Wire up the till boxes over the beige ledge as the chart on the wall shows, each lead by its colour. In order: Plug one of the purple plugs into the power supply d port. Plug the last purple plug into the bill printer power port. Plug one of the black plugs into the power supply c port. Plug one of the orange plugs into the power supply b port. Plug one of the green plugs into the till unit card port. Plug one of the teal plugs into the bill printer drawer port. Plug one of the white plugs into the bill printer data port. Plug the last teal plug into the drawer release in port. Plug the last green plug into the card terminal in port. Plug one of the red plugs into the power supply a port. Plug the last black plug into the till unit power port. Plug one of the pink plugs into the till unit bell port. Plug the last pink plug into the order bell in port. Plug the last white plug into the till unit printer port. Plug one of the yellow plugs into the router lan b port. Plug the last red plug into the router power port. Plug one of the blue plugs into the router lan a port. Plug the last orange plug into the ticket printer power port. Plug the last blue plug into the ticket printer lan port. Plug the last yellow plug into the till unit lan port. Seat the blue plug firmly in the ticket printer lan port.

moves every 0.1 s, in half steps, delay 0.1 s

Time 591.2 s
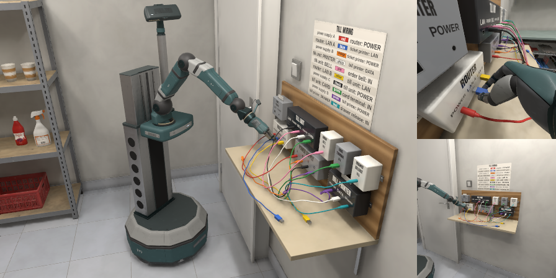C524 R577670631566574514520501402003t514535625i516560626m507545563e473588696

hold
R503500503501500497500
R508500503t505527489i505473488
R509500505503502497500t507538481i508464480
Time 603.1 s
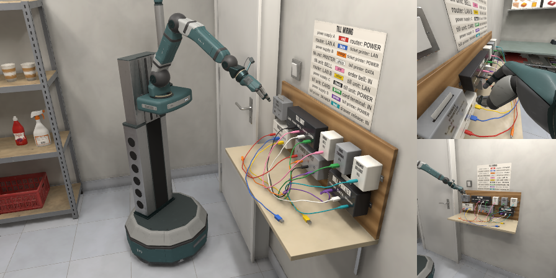C524 R566617628566575511516500401013t515527624i515566626m506544575e464539700

R500460500e500460500
R500460500e500460500
R500460500e500460500
R500460500e500460500
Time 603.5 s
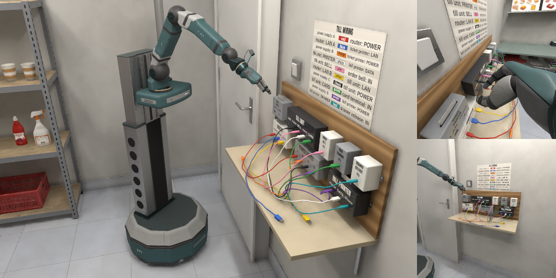C524 R566608628566575511516500401013t515527624i515566626m506544575e464531700

R500458500e500458500
R500458500e500458500
R498456501e500458500
R498460501e500458500
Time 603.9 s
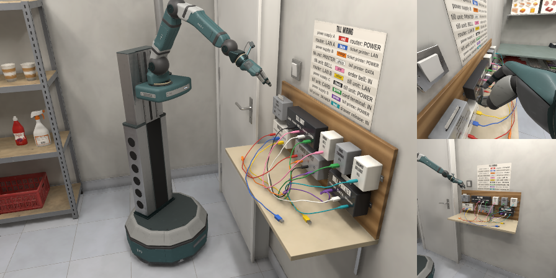C524 R566599628566575511516500401013t515527624i515566626m506544575e464522700

R500458500e500458500
R500458500e500458500
R500456500e500458500
R500458500e500458500
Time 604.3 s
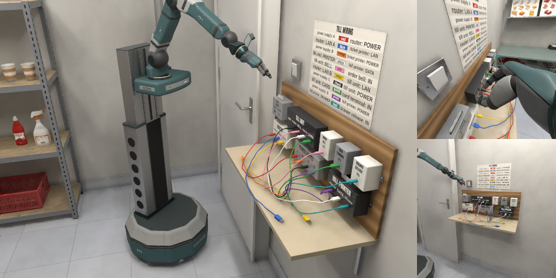C524 R566590628566575511516500401013t515527624i515566626m506544575e464513700

R500458500e502458499
R500458500e500458500
R500460500e500460500
R500460500e500460500
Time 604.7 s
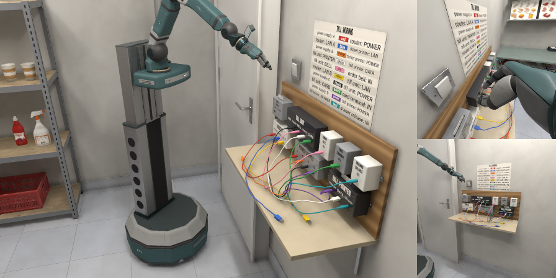C524 R566581628566575511516500401013t515527624i515566626m506544575e464503700

R500462500e502460499
R500458500e500458500
R500456500e500458500
R500458500e500458500
